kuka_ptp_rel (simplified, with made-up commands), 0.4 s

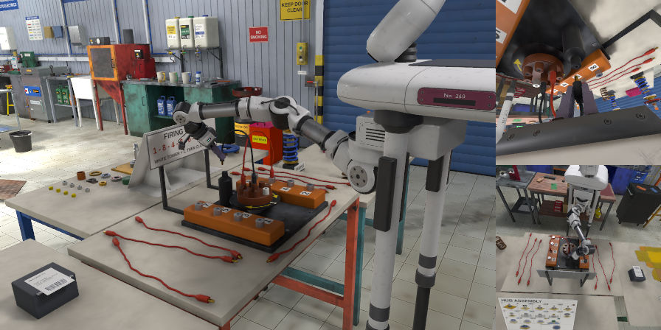R joints 11 113 -116 51 101 -115 139, 849 12 219, -21 -56 -80, 94 -35 0, 16. Torso joints 620. Base. Camera -256 992 662, 67 -68 -31, -72 -69 -4

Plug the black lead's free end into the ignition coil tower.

PTP_REL {A1 0.64, A2 0.01, A3 -0.48, A4 0.88, A5 0.19, A6 0.64, A7 0.32}
GRIP(0.0)
